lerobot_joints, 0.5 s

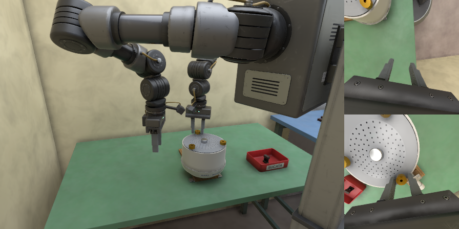R joints 91 -9 -122 95 -58 -2 -113, 416 24 179, 0 0 -100, 80 60 0, 33. L joints 98 47 -126 137 -65 -18 -141, 341 307 234, 0 0 -100, -69 72 0, 42. Torso joints 915. Base. Camera -210 676 596, 73 -58 -35, -62 -78 0
{"right_j1.pos": 90.9, "right_j2.pos": -9.3, "right_j3.pos": -122.1, "right_j4.pos": 95.4, "right_j5.pos": -57.9, "right_j6.pos": -2.1, "right_j7.pos": -112.9, "right_grip.pos": 30, "left_j1.pos": 97.6, "left_j2.pos": 46.7, "left_j3.pos": -125.6, "left_j4.pos": 137.5, "left_j5.pos": -64.9, "left_j6.pos": -17.7, "left_j7.pos": -141.0, "left_grip.pos": 38, "t1.pos": 915.1, "forward.pos": 0.0, "left.pos": 0.0, "turn_left.pos": 0.0}

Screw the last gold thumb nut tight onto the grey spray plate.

{"right_j1.pos": 90.1, "right_j2.pos": -9.0, "right_j3.pos": -121.2, "right_j4.pos": 95.2, "right_j5.pos": -59.0, "right_j6.pos": -2.7, "right_j7.pos": -123.4, "right_grip.pos": 0, "left_j1.pos": 97.4, "left_j2.pos": 46.6, "left_j3.pos": -125.7, "left_j4.pos": 137.4, "left_j5.pos": -64.8, "left_j6.pos": -17.9, "left_j7.pos": -141.0, "left_grip.pos": 38, "t1.pos": 916.8, "forward.pos": 0.1, "left.pos": 0.0, "turn_left.pos": 0.0}
